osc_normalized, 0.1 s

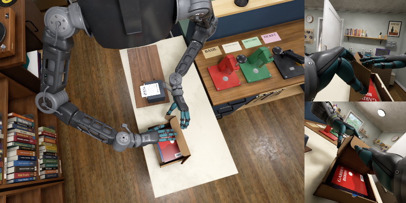R 449 27 122, 1 39 -92, 1 92 39, 29, tips 55 104 75, 27 139 102, 4 155 100, -18 141 101. L 392 129 165, 69 -46 -55, -72 -49 -50, 96, tips 15 12 123, 20 -106 124, 4 -106 125, -13 -107 122. Camera 583 -8 1065, -34 4 -94, 18 98 -2

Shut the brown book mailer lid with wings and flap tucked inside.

[0.019, -0.054, -0.003, -0.009, -0.018, 0.007, 0.44, 0.000, 0.000, 0.000, 0.000, 0.000, 0.000, 0.000, 0.000, 0.000, 0.000, 0.000, 0.000, 0.000, 0.000, 0.000, 0.000, 0.000, 0.000, -1.00, 0.000, 0.000, 0.000, 0.006, 0.003, -0.003, 0.000, 0.000, 0.000, 0.000, 0.000, 0.000]
